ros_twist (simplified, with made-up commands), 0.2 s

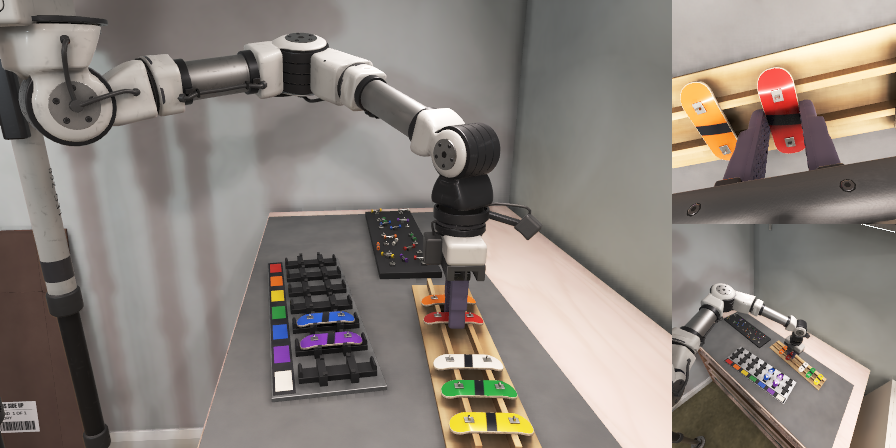R 746 -164 40, 0 0 -100, -20 -98 0, 27. Base. Camera 500 -749 375, 13 94 -31, 99 -15 -2

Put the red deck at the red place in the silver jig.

twist: {linear: {x: -0.016, y: 0.023, z: 0.089}, angular: {x: 0.00, y: 0.00, z: 0.04}}
gripper: {position: 0.022}
cmd_vel: {linear: {x: 0.000, y: 0.000}, angular: {z: 0.00}}
